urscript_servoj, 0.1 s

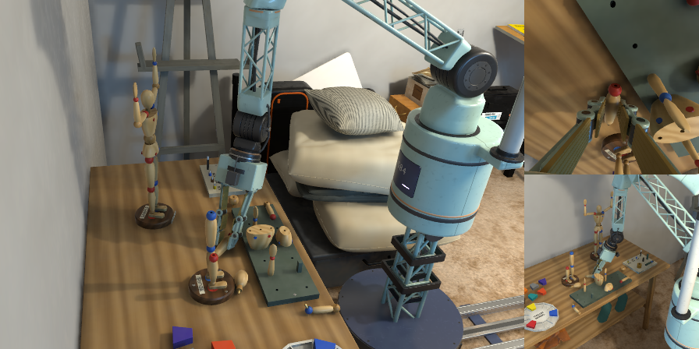R joints 2 57 121 126 22 3, 745 72 31, 26 29 -92, -75 66 0, 26. Torso joints 229. Camera 1000 1130 889, -27 -82 -50, -96 28 7
servoj([0.0401, 0.9963, 2.1173, 2.2072, 0.3792, 0.0539])
rq_move(218)
set_torso([0.229])

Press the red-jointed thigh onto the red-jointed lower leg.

servoj([0.0384, 0.9521, 2.1361, 2.1739, 0.3676, 0.0917])
rq_move(255)
